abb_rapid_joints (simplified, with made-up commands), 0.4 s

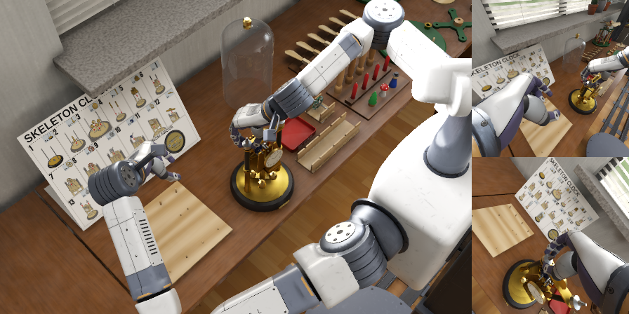R joints 93 17 -94 111 56 -75 76, 490 70 259, 0 1 -100, 92 40 0, 18, tips 15 31 124, 24 64 126, 6 64 125, -10 41 56, -22 41 51. L joints 48 68 -27 100 110 -77 12, 504 295 364, -24 -52 -82, -91 42 0, 21, tips 16 -22 124, 15 -72 126, 6 -43 74, -10 -40 66, -22 -39 59. Torso joints 717. Base. Camera -87 645 1322, 43 -40 -81, -70 -71 -2
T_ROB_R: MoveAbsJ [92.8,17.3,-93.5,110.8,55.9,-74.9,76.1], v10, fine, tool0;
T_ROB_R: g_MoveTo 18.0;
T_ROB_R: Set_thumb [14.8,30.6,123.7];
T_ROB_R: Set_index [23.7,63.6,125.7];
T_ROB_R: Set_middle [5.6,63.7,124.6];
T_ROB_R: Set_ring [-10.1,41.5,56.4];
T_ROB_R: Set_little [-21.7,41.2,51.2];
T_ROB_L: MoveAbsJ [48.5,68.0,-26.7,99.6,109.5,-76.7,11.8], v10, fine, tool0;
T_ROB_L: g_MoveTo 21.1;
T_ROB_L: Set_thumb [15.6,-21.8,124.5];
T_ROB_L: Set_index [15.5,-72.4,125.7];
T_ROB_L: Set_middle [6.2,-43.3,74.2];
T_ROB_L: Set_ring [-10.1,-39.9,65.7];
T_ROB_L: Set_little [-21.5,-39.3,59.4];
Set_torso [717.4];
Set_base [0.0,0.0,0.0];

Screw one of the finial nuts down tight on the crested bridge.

T_ROB_R: MoveAbsJ [93.4,2.8,-94.2,100.1,60.7,-104.0,118.5], v150, fine, tool0;
T_ROB_R: g_MoveTo 3.1;
T_ROB_R: Set_thumb [16.1,44.7,119.5];
T_ROB_R: Set_index [22.3,55.3,123.1];
T_ROB_R: Set_middle [5.5,57.8,122.7];
T_ROB_R: Set_ring [-10.3,41.5,56.3];
T_ROB_R: Set_little [-21.1,40.7,51.7];
T_ROB_L: MoveAbsJ [48.2,68.0,-26.8,99.7,109.4,-76.4,11.7], v10, fine, tool0;
T_ROB_L: Set_thumb [15.9,-21.7,124.5];
T_ROB_L: Set_index [15.4,-72.2,125.7];
T_ROB_L: Set_middle [6.1,-43.5,73.8];
T_ROB_L: Set_ring [-10.1,-40.0,65.8];
T_ROB_L: Set_little [-21.3,-39.3,59.1];
Set_torso [720.1];
